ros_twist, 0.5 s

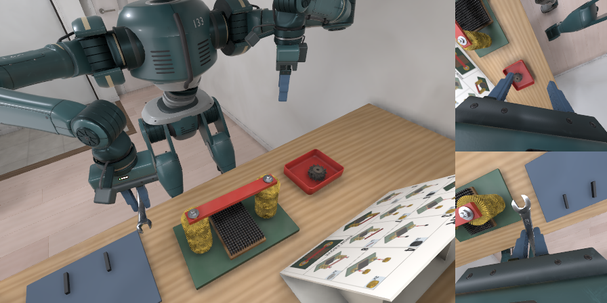R 437 -248 164, 0 0 -100, -14 -99 0, 13. L 364 182 278, 0 0 -100, -79 61 0, 70. Base. Camera 804 -205 571, -68 32 -66, 48 88 -6

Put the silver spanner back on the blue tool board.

right_twist: {linear: {x: -0.002, y: -0.202, z: -0.091}, angular: {x: 0.00, y: -0.01, z: -1.51}}
right_gripper: {position: 0.000}
left_twist: {linear: {x: 0.000, y: 0.000, z: 0.000}, angular: {x: 0.00, y: 0.00, z: 0.00}}
left_gripper: {position: 0.070}
cmd_vel: {linear: {x: 0.000, y: -0.001}, angular: {z: -0.002}}
